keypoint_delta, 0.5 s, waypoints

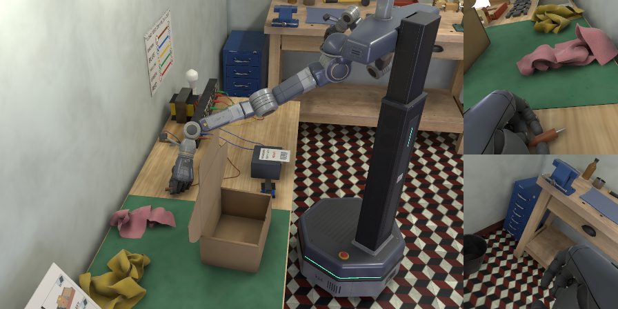R 469 894 2214, -21 98 -3, -13 1 99, 9, tips 18 30 107, 18 64 108, 6 43 74, -10 40 66, -22 40 59. L -239 1093 1328, -42 90 -8, -18 0 98, 3, tips 18 -33 106, 19 -58 108, 7 -44 74, -10 -40 66, -21 -39 60. Base. Camera 1089, -1 57 82, 100 1 0

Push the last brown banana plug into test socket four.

R500500500500500495499500504t500500500i500500500m500500500r500500500l501500500 L499481501502500496500500505t500498499i500503499m500500495r500500495l500500495 B500500500
